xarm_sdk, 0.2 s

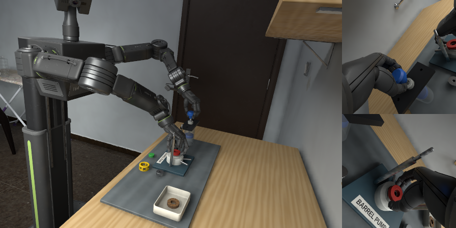R 570 -4 65, 2 -14 -99, 99 13 1, 39, tips 13 13 105, 20 66 105, 5 65 105, -8 34 52, -18 33 48. L 571 185 163, 12 -4 -99, -93 34 -13, 18, tips 12 -23 104, 20 -55 105, 5 -51 104, -8 -36 47, -18 -35 42. Base. Camera 803 -817 503, -30 90 -32, 93 34 10
right.set_servo_cartesian([570.0, -3.6, 64.6, 179.7, 8.0, 97.7])
right.set_gripper_position(416)
right.move_thumb(12.6, 13.4, 104.5)
right.move_index(20.2, 65.6, 105.2)
right.move_middle(4.9, 65.5, 105.4)
right.move_ring(-8.1, 34.5, 51.6)
right.move_little(-18.2, 32.7, 47.9)
left.set_servo_cartesian([570.9, 184.9, 163.1, -172.5, 0.1, -110.0])
left.set_gripper_position(188)
left.move_thumb(11.7, -22.7, 103.8)
left.move_index(20.2, -55.1, 105.0)
left.move_middle(4.7, -51.2, 104.3)
left.move_ring(-8.4, -36.2, 47.1)
left.move_little(-18.2, -35.3, 42.4)
base.move(0.0, 0.0, 0.0)

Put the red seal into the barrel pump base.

right.set_servo_cartesian([569.8, -4.5, 72.7, 179.7, 6.6, 97.7])
right.set_gripper_position(419)
right.move_thumb(12.7, 13.2, 104.5)
right.move_index(20.3, 66.1, 105.4)
right.move_middle(4.9, 65.1, 105.4)
right.move_ring(-8.5, 33.1, 53.9)
right.move_little(-18.0, 32.7, 48.5)
left.set_servo_cartesian([570.6, 184.8, 163.9, -172.5, 0.1, -110.0])
left.set_gripper_position(30)
left.move_thumb(13.0, -33.2, 101.1)
left.move_index(18.9, -46.6, 102.5)
left.move_middle(4.7, -48.9, 103.3)
left.move_ring(-8.6, -35.5, 47.0)
left.move_little(-17.9, -35.3, 42.3)
base.move(-0.1, 0.1, 0.0)
